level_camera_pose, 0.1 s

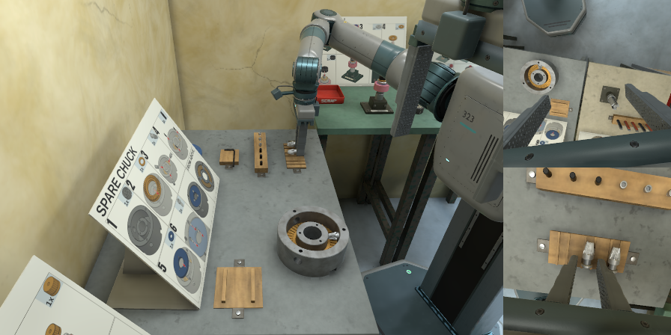R 152 617 940, 0 100 0, -1 0 100, 33. L 221 234 342, 0 100 0, 32 0 -95, 128. Base. Camera 648, 0 59 80, 100 0 0
R538654485500600500499500600033 L555558335500600500532500405128 B500500500

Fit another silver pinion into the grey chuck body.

R538656485500600500499500600033
